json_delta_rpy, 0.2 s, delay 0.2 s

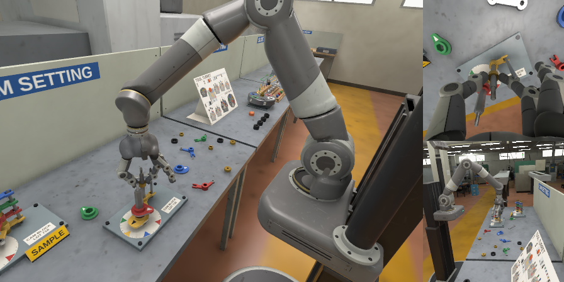R 532 232 974, 0 1 -100, -42 -91 0, 20, tips 0 -23 175, 30 95 177, 0 20 178, -30 94 176. Base. Camera 37 608 1482, 47 -73 -50, -81 -58 9

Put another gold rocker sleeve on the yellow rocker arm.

{"arm": {"position": {"x": 0.7, "y": 0.0, "z": -12.3}, "grip": 0.03, "thumb": {"thumb_x": 0.0, "thumb_y": -1.4, "thumb_z": 1.4}, "middle": {"middle_x": 0.0, "middle_y": 1.5, "middle_z": 1.2}}}
